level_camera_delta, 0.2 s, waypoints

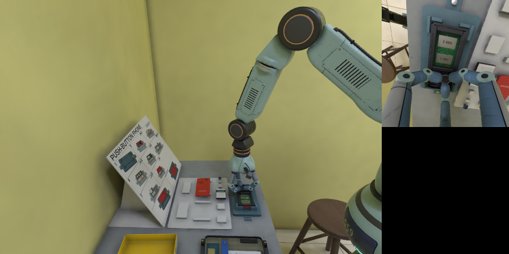R 163 541 768, 1 100 0, -91 1 42, 15, tips 0 -15 132, 14 8 132, -14 8 132. Base. Camera 573, -2 34 94, 100 6 0

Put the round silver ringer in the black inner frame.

R500499500500499500504t500497500i503502500m497502500 B500500500
